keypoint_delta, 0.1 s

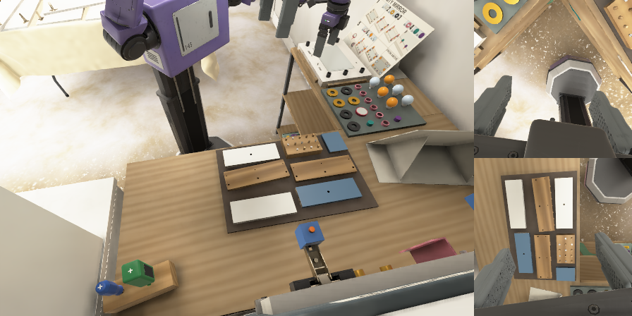R 80 259 553, -13 98 -13, -31 8 95, 94. L 318 469 812, 0 100 0, -66 0 -76, 94. Base. Camera 799, -1 83 56, 100 2 0

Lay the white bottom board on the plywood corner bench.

R497499499501500501501500501 L498499499500500500500499500 B538498445
